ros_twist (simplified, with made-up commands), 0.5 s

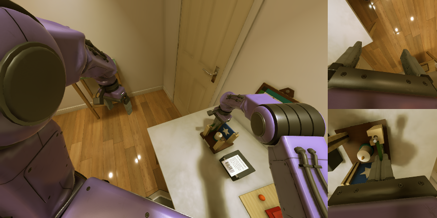R 619 -178 121, 0 0 -100, 77 64 0, 5. L 400 330 329, 0 0 -100, 0 100 0, 94. Base. Camera 126 24 714, 65 20 -74, 30 -95 0

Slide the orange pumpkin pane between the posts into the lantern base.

right_twist: {linear: {x: 0.000, y: 0.000, z: 0.000}, angular: {x: 0.00, y: 0.00, z: 0.00}}
right_gripper: {position: 0.026}
left_twist: {linear: {x: 0.000, y: 0.000, z: 0.000}, angular: {x: 0.00, y: 0.00, z: 0.00}}
left_gripper: {position: 0.094}
cmd_vel: {linear: {x: 0.000, y: 0.000}, angular: {z: 0.000}}
